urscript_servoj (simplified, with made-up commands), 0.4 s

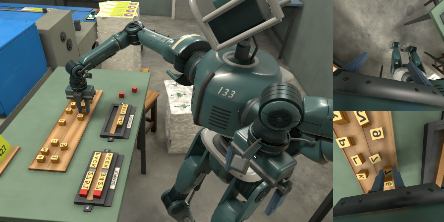R joints 91 82 -108 93 -91 73 -48, 396 -497 918, -1 0 -100, -86 51 0, 23. L joints 17 119 21 138 -42 92 -129, 223 273 1192, 0 0 -100, 0 -100 0, 110. Torso joints 445. Base. Camera 548 459 1639, -41 -67 -62, -87 50 4
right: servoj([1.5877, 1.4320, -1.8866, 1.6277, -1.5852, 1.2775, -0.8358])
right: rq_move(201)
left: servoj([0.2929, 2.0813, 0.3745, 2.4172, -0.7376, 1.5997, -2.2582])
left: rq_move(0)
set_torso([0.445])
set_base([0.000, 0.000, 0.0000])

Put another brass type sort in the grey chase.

right: servoj([1.6452, 1.4810, -1.8201, 1.7628, -1.5822, 1.4150, -0.7434])
right: rq_move(220)
set_base([0.000, 0.000, -0.0001])
